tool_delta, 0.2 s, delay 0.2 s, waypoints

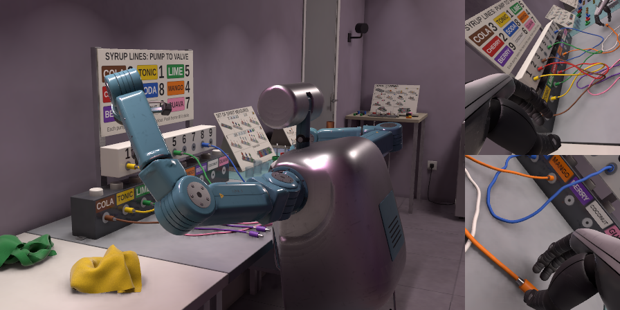R 179 484 1972, -1 100 3, -97 -2 24, 24, tips 15 27 124, 23 67 125, 7 66 125. L -225 232 1255, 0 98 19, 16 19 -97, 24, tips 15 -27 124, 24 -66 125, 6 -67 125. Base. Camera 520, 0 18 98, 100 0 0

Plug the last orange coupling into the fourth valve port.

R501499522500500500499t500501500i500501500m500500500 L500500501500500500501t500500500i500500500m500500500 B500500500
